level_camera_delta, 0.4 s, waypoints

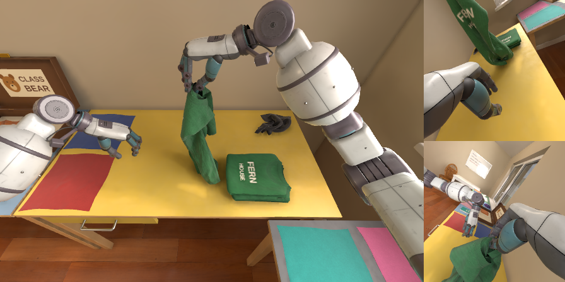R -59 274 462, -38 92 8, -90 -39 19, 0, tips 20 45 154, 31 64 155, 5 65 155. L -329 534 420, 0 100 0, -94 0 -34, 36, tips 22 -30 153, 30 -86 155, 6 -86 154. Base. Head 0 48. Camera 1422, 0 74 67, 100 0 0

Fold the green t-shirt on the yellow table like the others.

R493425514505505520500t505537484i497475488m501488493 L500500500500500500499t500500500i500500500m500500500 B500500500 E501500
